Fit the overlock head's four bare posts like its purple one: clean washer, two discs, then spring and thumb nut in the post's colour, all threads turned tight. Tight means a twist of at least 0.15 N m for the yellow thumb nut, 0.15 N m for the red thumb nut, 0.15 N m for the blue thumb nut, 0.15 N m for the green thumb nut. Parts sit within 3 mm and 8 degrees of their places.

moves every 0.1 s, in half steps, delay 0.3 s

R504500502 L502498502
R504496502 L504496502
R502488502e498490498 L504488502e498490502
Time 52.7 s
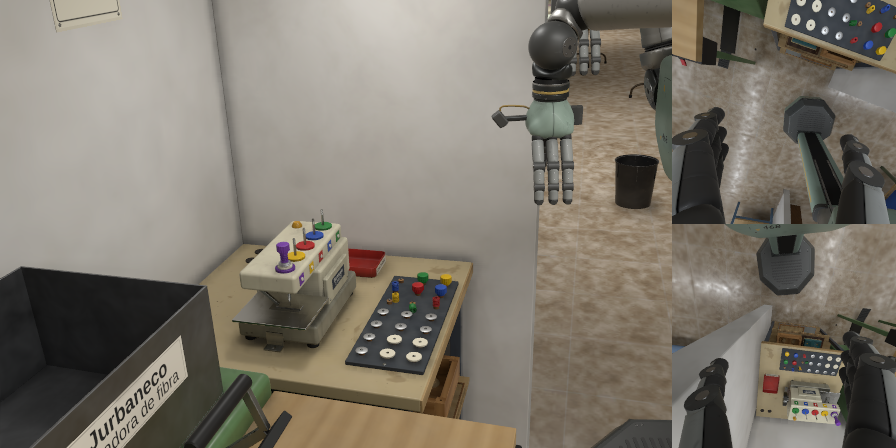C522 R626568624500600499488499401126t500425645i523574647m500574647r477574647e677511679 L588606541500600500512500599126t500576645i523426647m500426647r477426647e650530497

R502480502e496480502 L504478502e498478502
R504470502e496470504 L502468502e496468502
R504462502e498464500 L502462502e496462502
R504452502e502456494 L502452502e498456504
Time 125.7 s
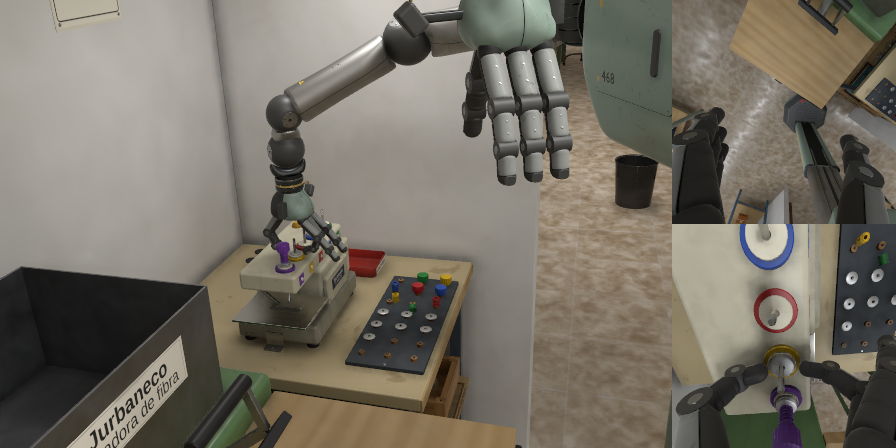C522 R470655595500600500594500465031t500474629i523601630m500524631r477601630e536548599 L537547406501600500484500599126t500576645i523426647m500426647r477426647e609471380

R521430492500504500500e511454526
R548446476500510500500e526466542
R571478468500516500500
R579512464500518500500
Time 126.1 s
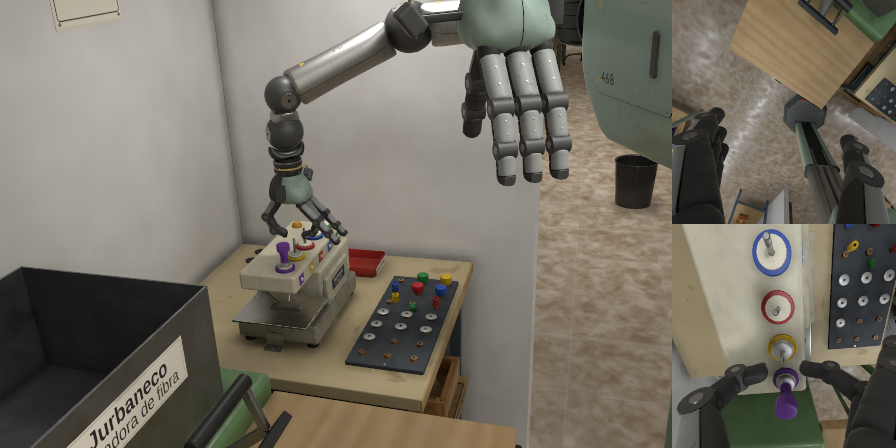C522 R471643594499600500593501464031t500474629i523603629m500524631r477603629e538540604 L537547406501600500484500599126t500576645i523426647m500426647r477426647e609471380

R573542465500516500500
R563562469500516498500
R554572473500518498500
R548578476498518500500
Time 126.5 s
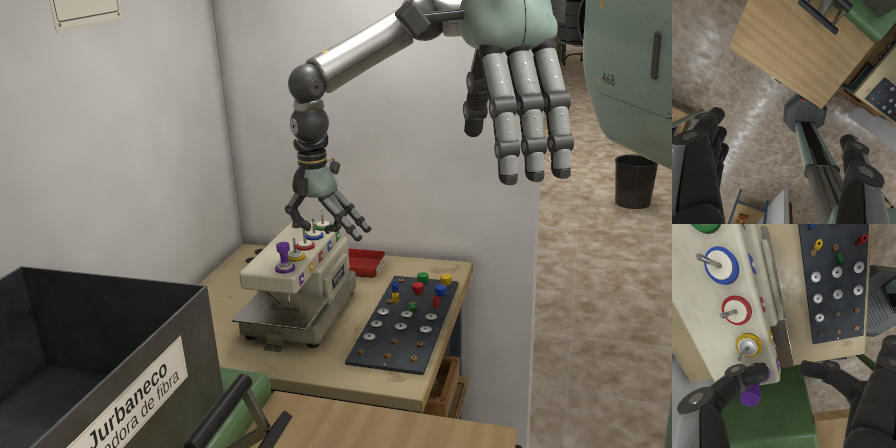C522 R487645586499600500588501453031t500474629i523603629m500524631r477603629e547540614 L537547406501600500484500599126t500576645i523426647m500426647r477426647e609471380

R545578479498516500500
R545582481500516500500
R543582479500516500500
R541584480500518500500e492544479
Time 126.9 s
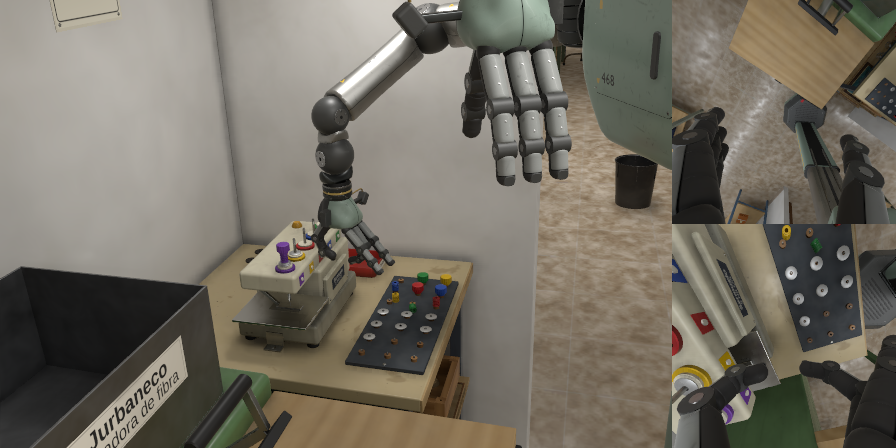C522 R497662581500600500581500441031t500474629i523603629m500524631r477603629e548548615 L537547406501600500484500599126t500576645i523426647m500426647r477426647e609471380

R531578484498518502500e492538479
R522572490498516500500
R513554495500516500500
R506536497500518502500
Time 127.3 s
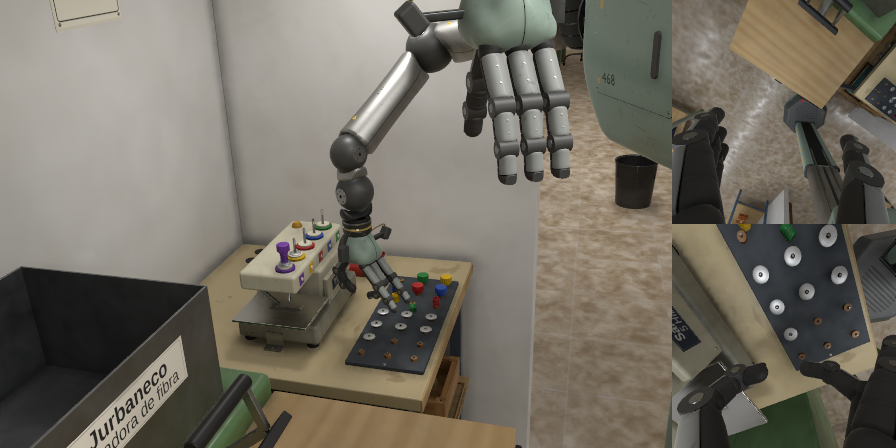C522 R505680577500600500573500431031t500474629i523603629m500524631r477603629e547557611 L537547406501600500484500599126t500576645i523426647m500426647r477426647e609471380

R502520498500514502500
R502512500
hold
R502502502
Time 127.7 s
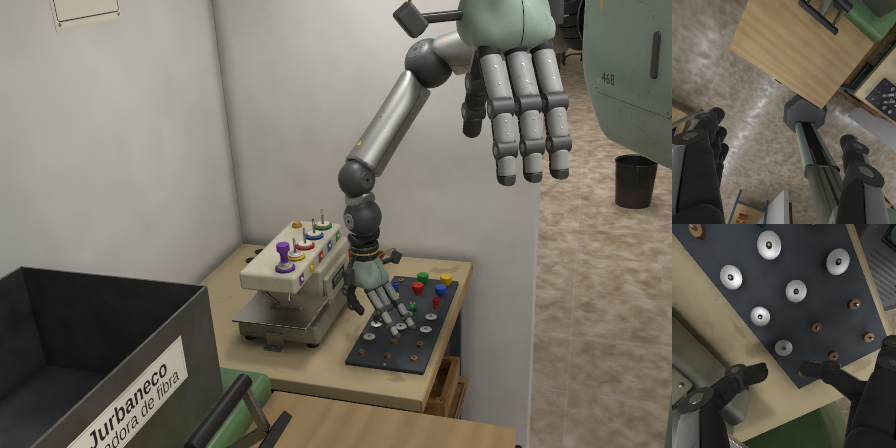C522 R506689577499600500564501423031t500474629i523603629m500524631r477603629e547563608 L537547406501600500484500599126t500576645i523426647m500426647r477426647e609471380

hold
R502498500
hold
hold
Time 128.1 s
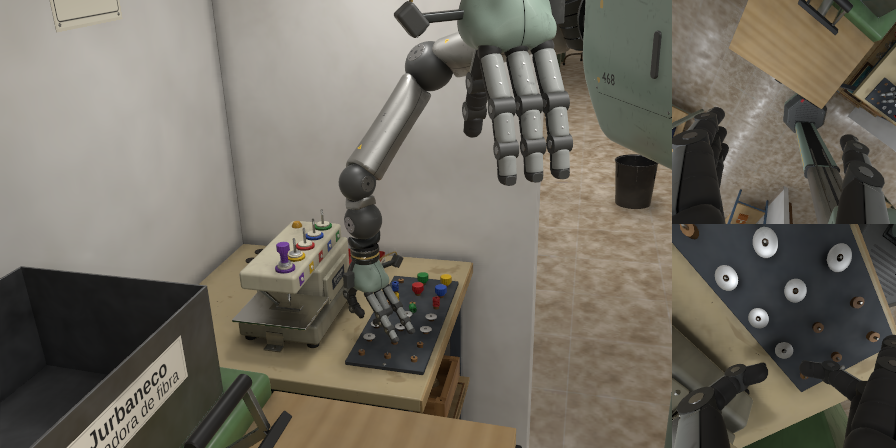C522 R506690577499600500564501423031t500474629i523603629m500524631r477603629e547564608 L537547406501600500484500599126t500576645i523426647m500426647r477426647e609471380

hold
R500498500
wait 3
R504510499
R504524497
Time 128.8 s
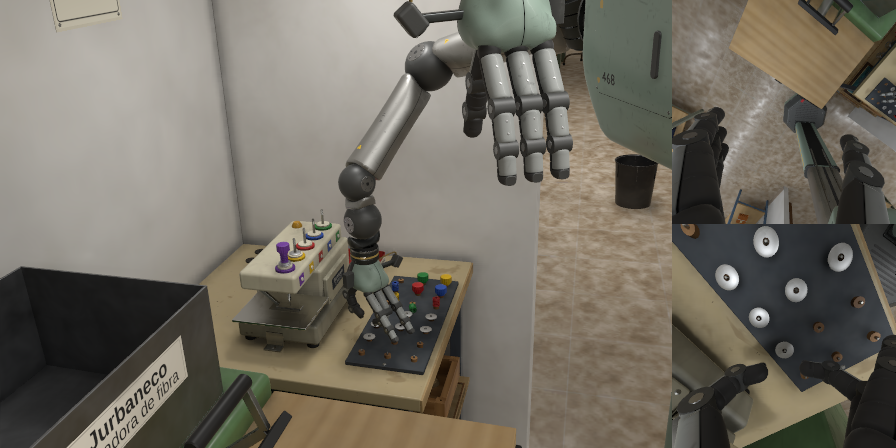C522 R506690577499600500564501423031t500474629i523603629m500524631r477603629e546564607 L537547406501600500484500599126t500576645i523426647m500426647r477426647e609471380

R504530497
R504530497
R504524497
R502518498t500502500m500498500
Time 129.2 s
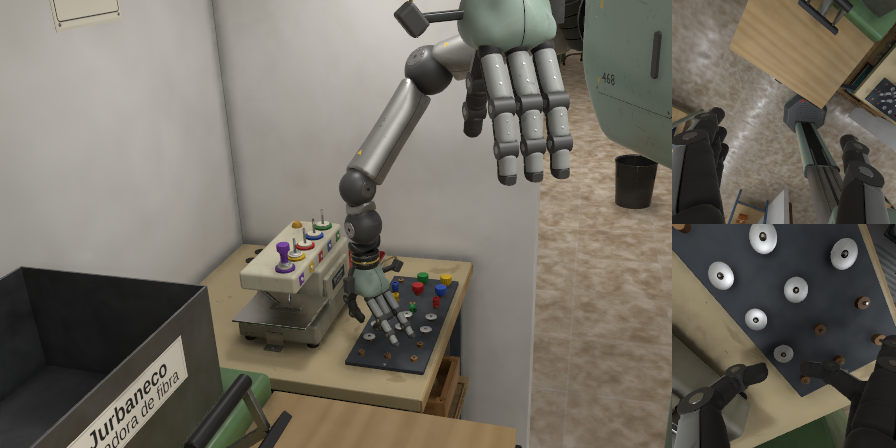C522 R506695577499600500564501423031t500474629i523603629m500524631r477603629e546566605 L537547406501600500484500599126t500576645i523426647m500426647r477426647e609471380

R502512502t500505500m500495500
R502506500t500505500m500495500
R502502500t500504500m500495500
Rt500503500m500495500
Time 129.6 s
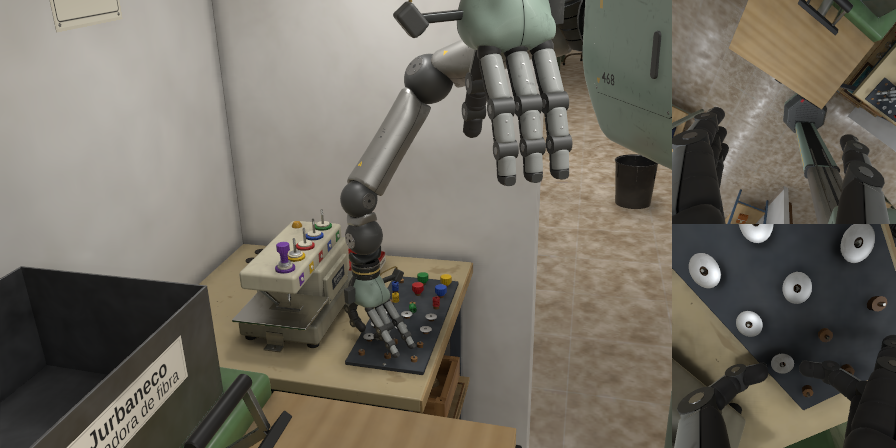C522 R506699576499600500564501423029t500476629i523603629m500522631r477603629e546569603 L537547406501600500484500599126t500576645i523426647m500426647r477426647e609471380

Rt500503500m500495500
Rt500503500m500495500
Rt500499499m500499499
Rt500501498i500499501m500496497r500499501
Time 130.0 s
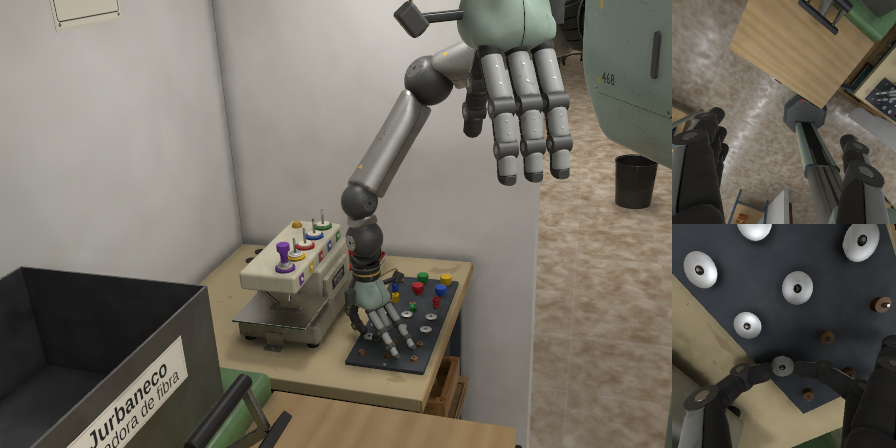C522 R506700576499600500564501423019t500480629i523603629m500516631r477603629e546570603 L537547406501600500484500599126t500576645i523426647m500426647r477426647e609471380

Rt500503497i500496503m500493496r500496503
Rt500505497i500494505m500491496r500494505
Rt500505498i500494505m500492497r500494505
R502494500i500494505m500493497r500494505
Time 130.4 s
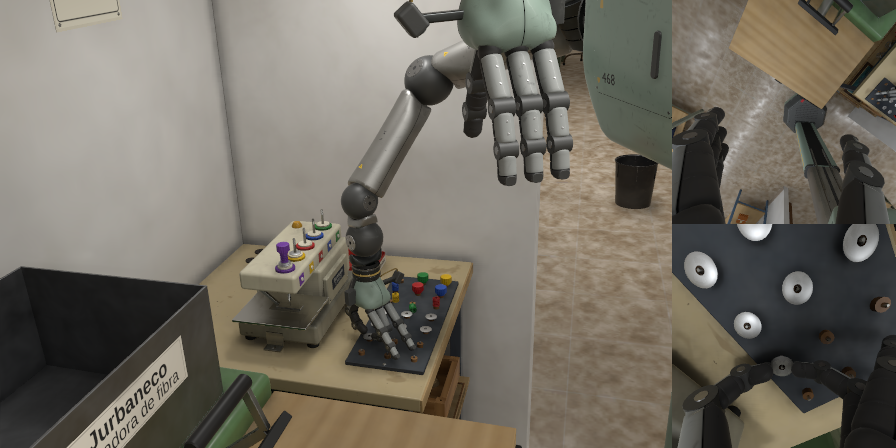C522 R506700576499600500564501423018t500479629i523602630m500515630r477602630e546570603 L537547406501600500484500599126t500576645i523426647m500426647r477426647e609471380

R502490500t500504499i500494505m500494498r500494505
R502484500i500493505r500493505
R502478500m500495498
R502468500t500503498i500498501r500498501
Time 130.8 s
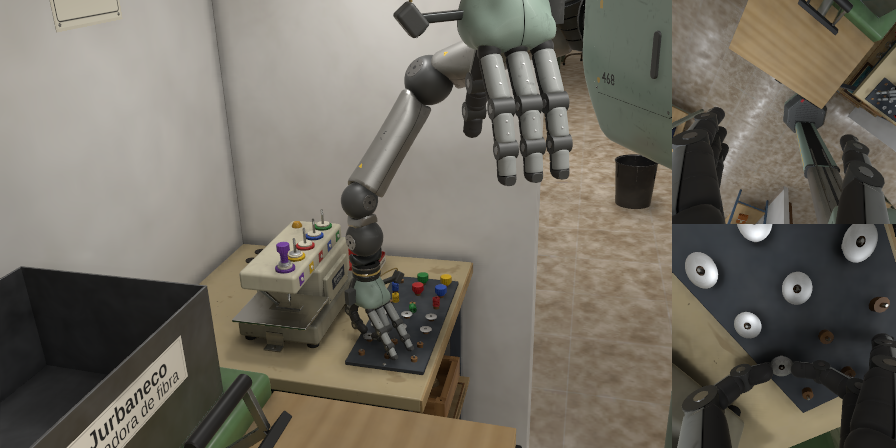C522 R506699576499600500564501423017t500479629i523595636m500515630r477595636e546569603 L537547406501600500484500599126t500576645i523426647m500426647r477426647e609471380

R500454502500498500500i500498501r500498501
R496432503500492500500i500498501r500498501
R493412503500486500500
R489402506500484498500i500498501r500498501e503440528
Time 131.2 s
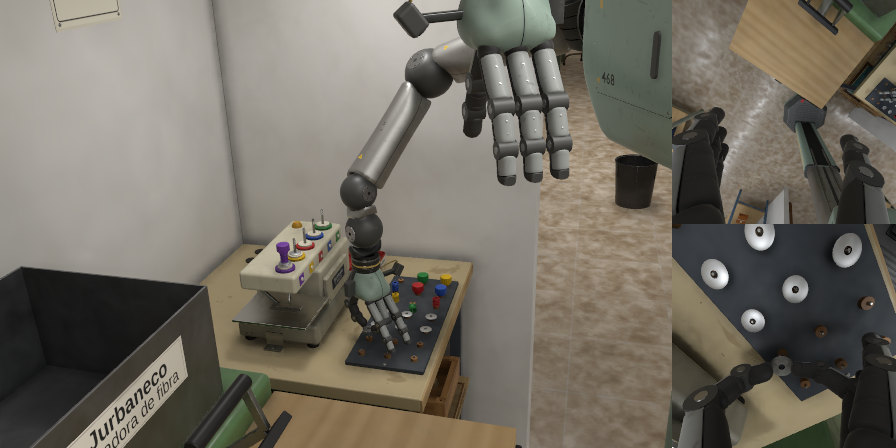C522 R506692576499600500564501423017t500479629i523590639m500515631r477590639e547565607 L537547406501600500484500599126t500576645i523426647m500426647r477426647e609471380

R485400509500484498500i500498501m500496498r500498501
R483404509500484500500i500498501r500498501
R483404509500482500500t500503499
R482404510500482500500
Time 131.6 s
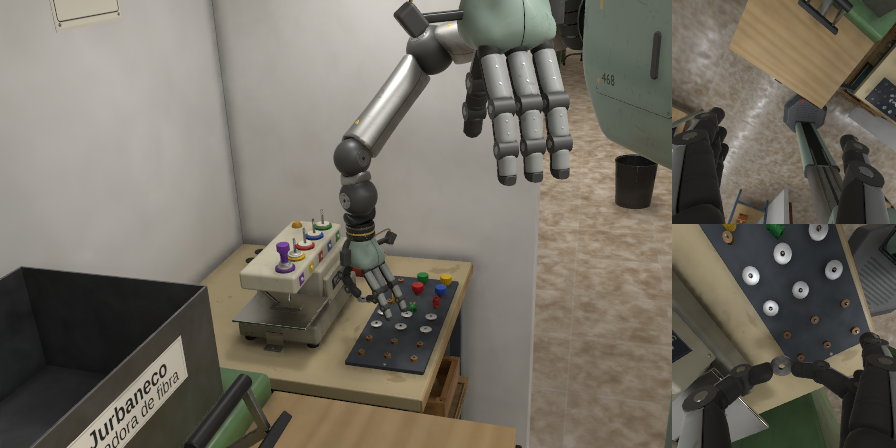C522 R504672578499600500572500431017t500479629i523587641m500515631r477587641e548553614 L537547406501600500484500599126t500576645i523426647m500426647r477426647e609471380

R480406510502484500500
R467412517502484500500
R451422522500482498500
R437442531500482498500e475472478
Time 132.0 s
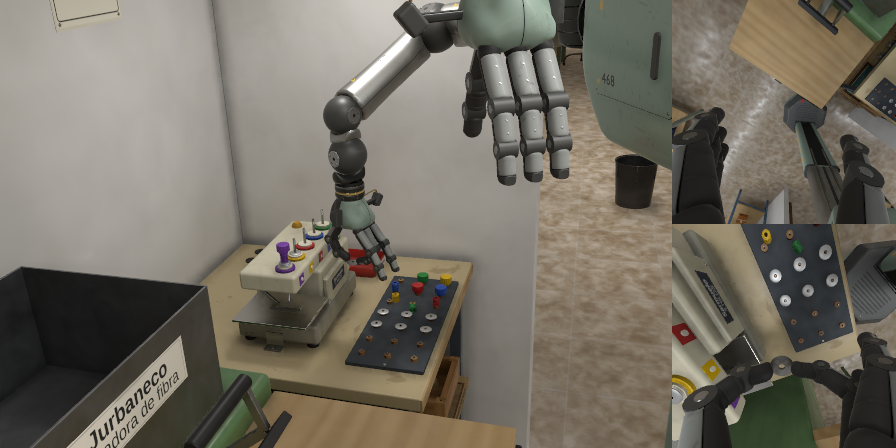C522 R499651580499600500581501441017t500479629i523586641m500515631r477586641e551544618 L537547406501600500484500599126t500576645i523426647m500426647r477426647e609471380

R426462537502484500500
R416482541502484500500
R420498538500484500500
R437504531500482502500
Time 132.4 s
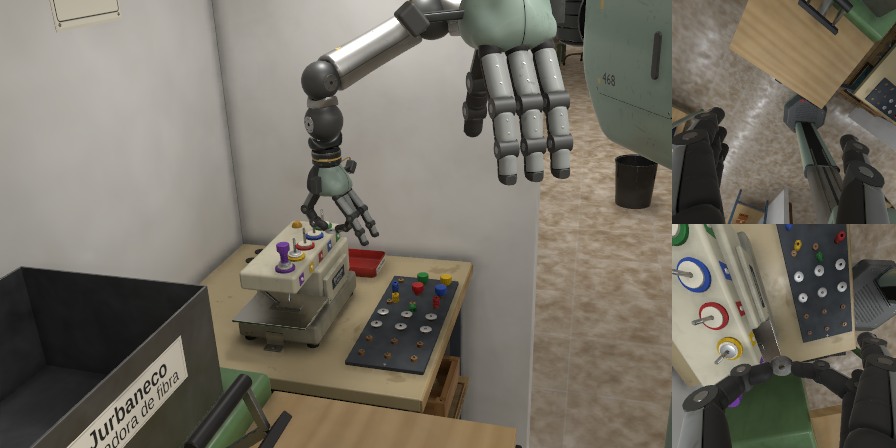C522 R486638587500600500588500452017t500479629i523586641m500515631r477586641e547538615 L537547406501600500484500599126t500576645i523426647m500426647r477426647e609471380

R461502520500484502500
R480498512500490502500
R489498506
hold
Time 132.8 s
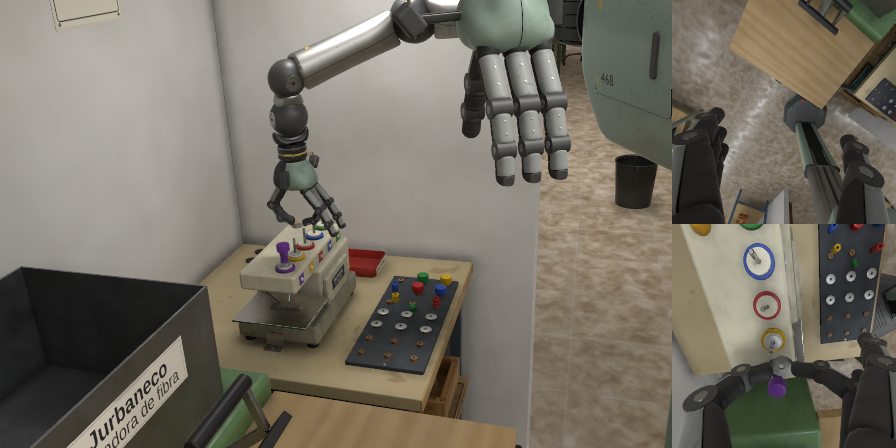C522 R471639594500600499593500464017t500479629i523586641m500515631r477586641e539539605 L536547406501600500484500599126t500576645i523426647m500426647r477426647e609471380

hold
hold
R502498500
hold
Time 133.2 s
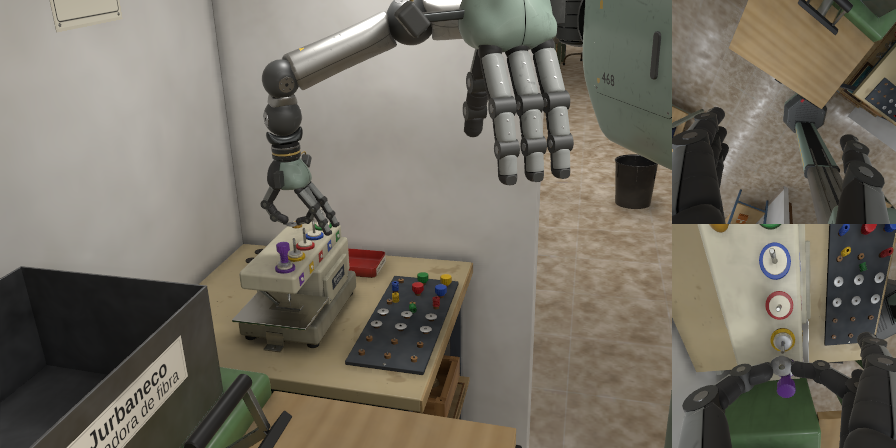C522 R470639595499600499594500465017t500479629i523586641m500515631r477586641e538539604 L537547406501600500484500599126t500576645i523426647m500426647r477426647e609471380

hold
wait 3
R504508497
R504520497
R504524497
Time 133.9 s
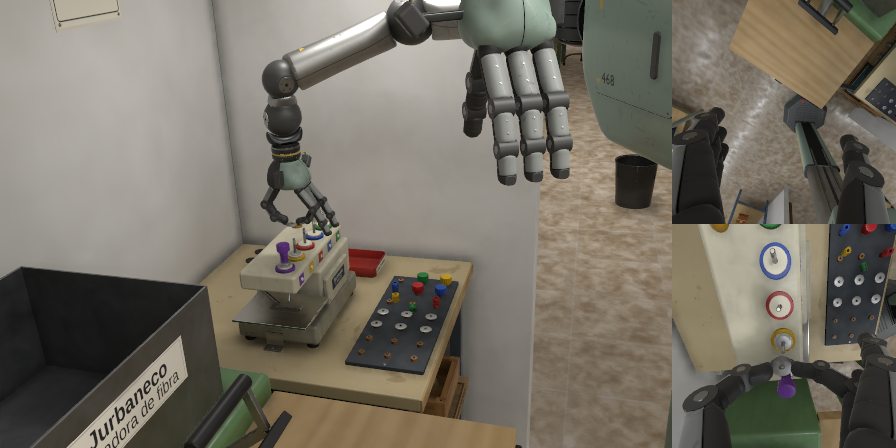C522 R470639595499600500594500465017t500479629i523586641m500515631r477586641e538539604 L537547406501600500484500599126t500576645i523426647m500426647r477426647e609471380

R504522499
R504518499
R504514499
R504510499
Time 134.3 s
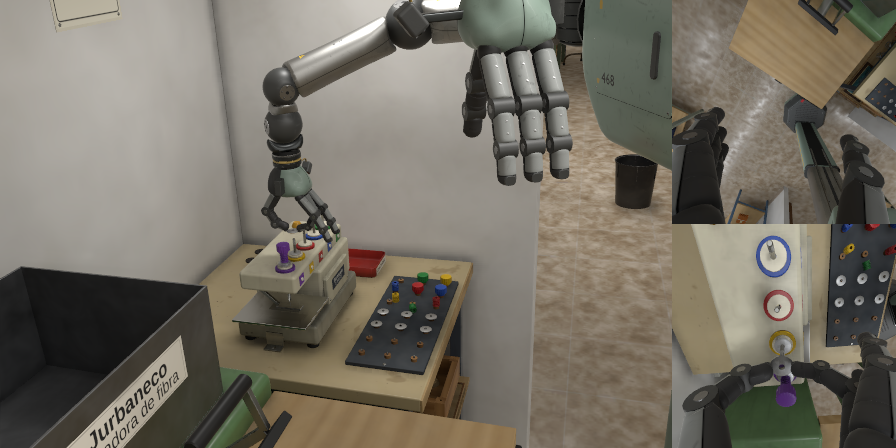C522 R470644594499600500594500465017t500479629i523586641m500515631r477586641e537542603 L537547406501600500484500599126t500576645i523426647m500426647r477426647e609471380

R502508500
R502512498
R502516498
R504516499
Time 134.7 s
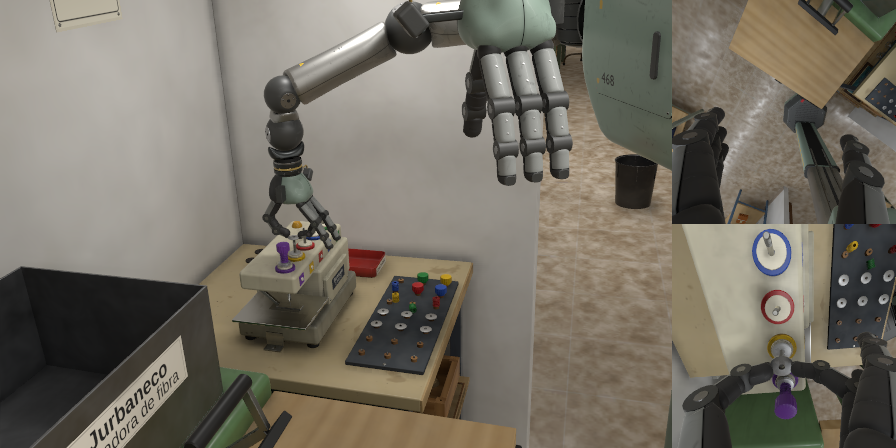C522 R470647595499600500594500465017t500479629i523586641m500515631r477586641e537544602 L537547406501600500484500599126t500576645i523426647m500426647r477426647e609471380

R504516499
R502516500
R502516500t500502499
R504512499t500501500m500499500
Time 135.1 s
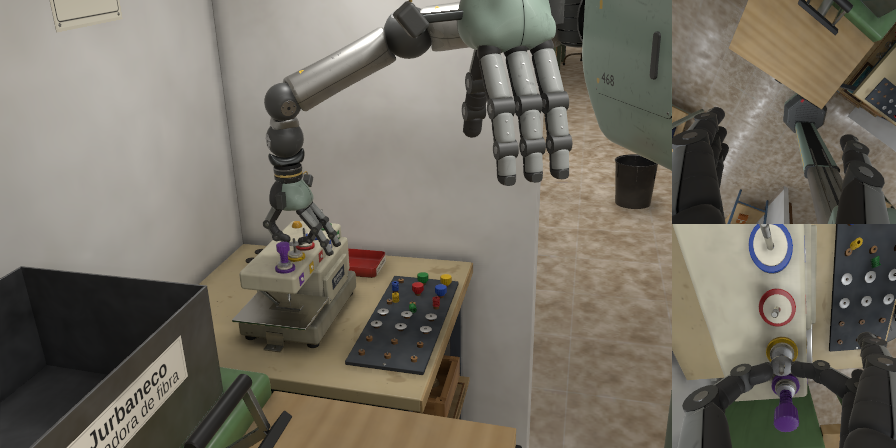C522 R470651594500600500594500465017t500479629i523586641m500515631r477586641e536546601 L537547406501600500484500599126t500576645i523426647m500426647r477426647e609471380

R504506497t500499500m500501500
R502502498
R502500500t500498500m500502500
Rt500497500i500506496m500505500r500506496
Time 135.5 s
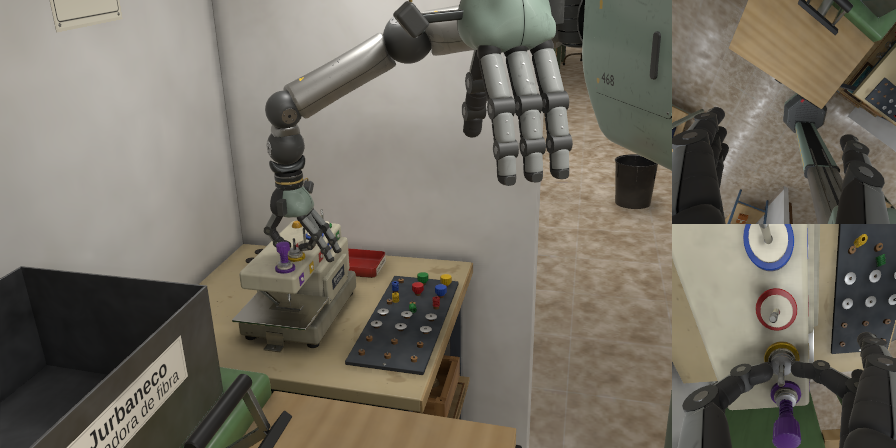C522 R470654594499600500594500465018t500479629i523586641m500515631r477586641e536548600 L537547406501600500484500599126t500576645i523426647m500426647r477426647e609471380

R504498499t500494500i500511493m500508500r500511493
Rt500496500i500513491r500513491
Rt500498500i500510492r500510492
Ri500507494r500507494
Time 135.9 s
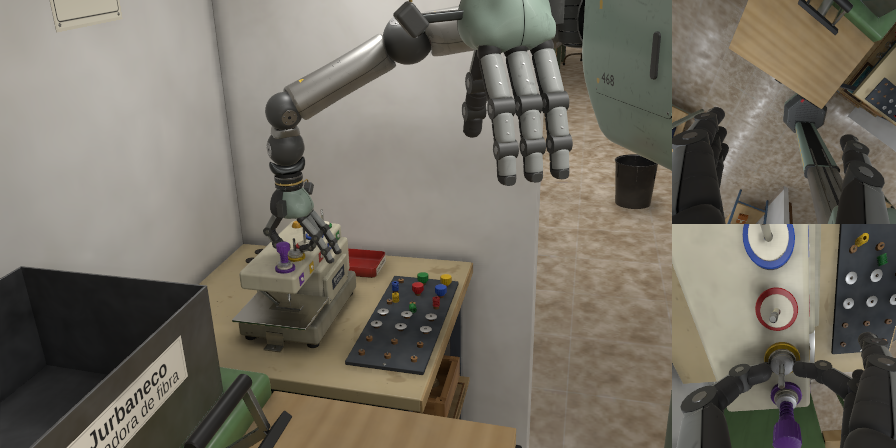C522 R470654594499600500594500465024t500477629i523591638m500519631r477591638e536548600 L537547406501600500484500599126t500576645i523426647m500426647r477426647e609471380

R504490499
R504476499
R504456499
R506436499
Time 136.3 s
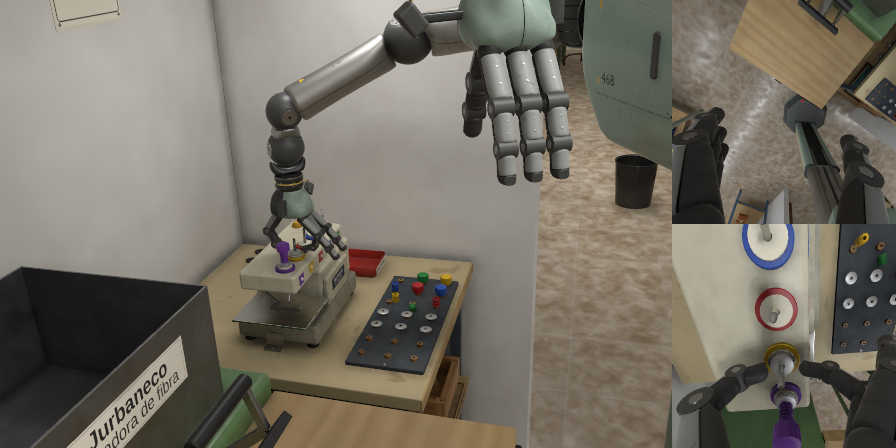C522 R470654594499600500594500465031t500475629i523601630m500523631r477601630e536548600 L537547406501600500484500599126t500576645i523426647m500426647r477426647e609471380

R522432498500504500500
R554450496500510500500e536468550
R580480493500516500500e546482558
R586514491500518498500
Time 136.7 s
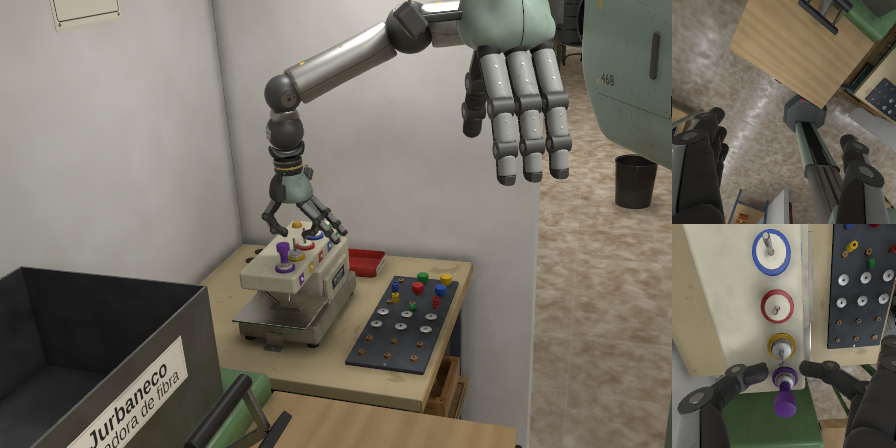C522 R471642594499600500593501464031t500475629i523602630m500523631r477602630e539541605 L537547406501600500484500599126t500576645i523426647m500426647r477426647e609471380

R580542491500516498500
R570562492500516500500
R557570491500518500500
R553576492500518500500
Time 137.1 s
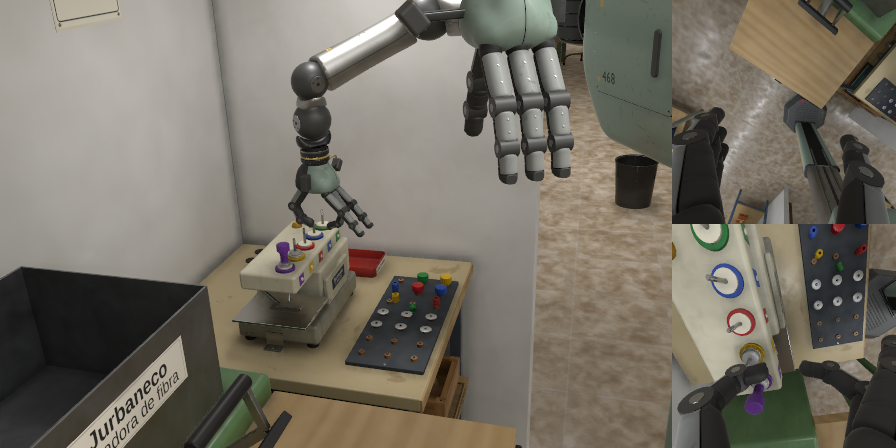C522 R489644592500600500588500453031t500475629i523602630m500523631r477602630e550540617 L537547406500600500484500599126t500576645i523426647m500426647r477426647e609471380

R551580492498516500500
R550580494498516500500
R548580495500518500500
R546582495500518500500e494532489
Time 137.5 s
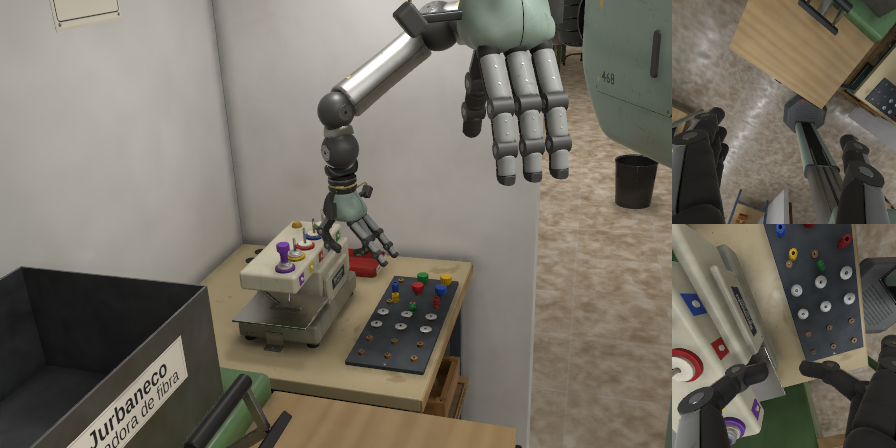C522 R500661591500600500581500442031t500475629i523602630m500523631r477602630e554547619 L537547406501600500484500599126t500576645i523426647m500426647r477426647e608471380

R536578495500516500500e493534485
R524572495500516500500e495540483
R516556497500516502500e493532483
R508538498500518502500
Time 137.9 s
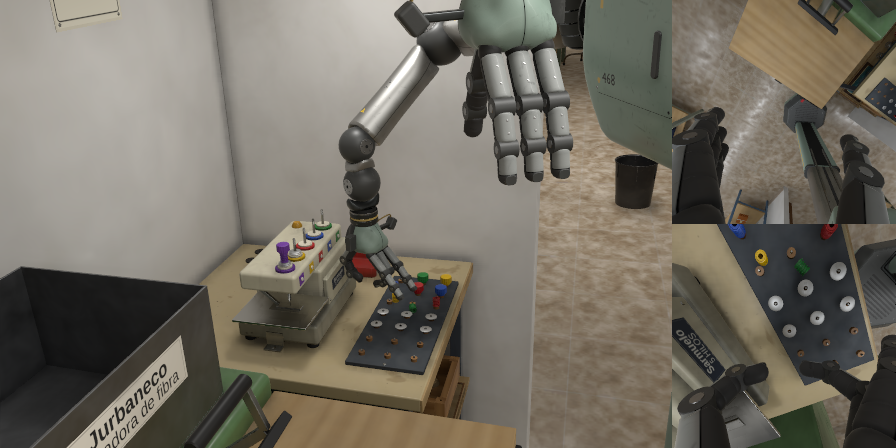C522 R509680590500600500573500432031t500475629i523602630m500523631r477602630e553555618 L537547406501600500484500599126t500576645i523426647m500426647r477426647e609471380

R504522499500514500500
R504512497498506500500
R502506500
hold
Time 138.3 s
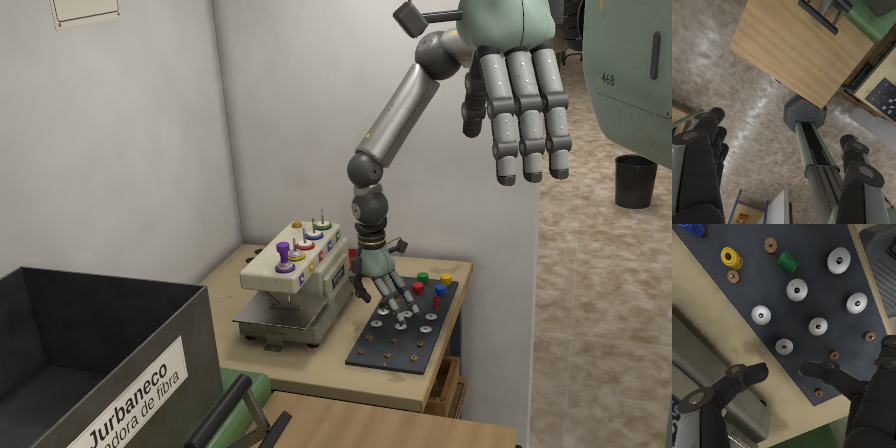C522 R511689590500600500564500423031t500475629i523602630m500523631r477602630e552561615 L537547406501600500484500599126t500576645i523426647m500426647r477426647e609471380

hold
hold
hold
hold
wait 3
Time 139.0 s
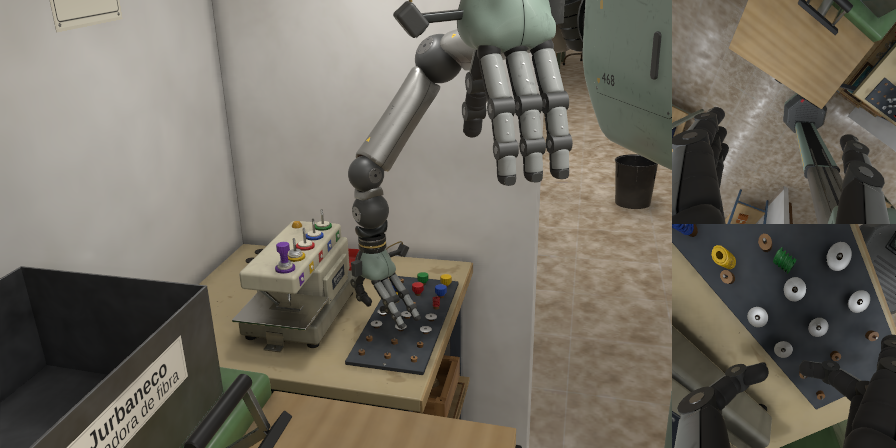C522 R511690590499600500564500423031t500475629i523602630m500523631r477602630e553561615 L537547406501600500484500599126t500576645i523426647m500426647r477426647e609471380

R502512500
R504526497
R504530497
R504528497
R504524499
R504518499t500503500m500498500
